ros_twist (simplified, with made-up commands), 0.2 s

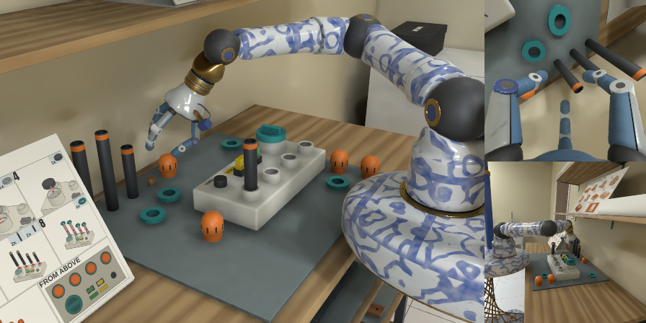R 638 134 977, 46 34 -82, 65 50 57, 63, tips 0 -40 147, 34 19 146, -34 19 147. Base. Camera -78 880 1433, 50 -74 -45, -84 -55 -2

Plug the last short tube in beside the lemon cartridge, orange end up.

twist: {linear: {x: 0.193, y: 0.062, z: -0.047}, angular: {x: 0.07, y: -0.02, z: -0.33}}
gripper: {position: 0.062}
thumb: {thumb_x: 0.000, thumb_y: 0.000, thumb_z: 0.000}
index: {index_x: 0.000, index_y: 0.000, index_z: 0.000}
middle: {middle_x: 0.000, middle_y: 0.000, middle_z: 0.000}
cmd_vel: {linear: {x: 0.000, y: 0.000}, angular: {z: 0.00}}
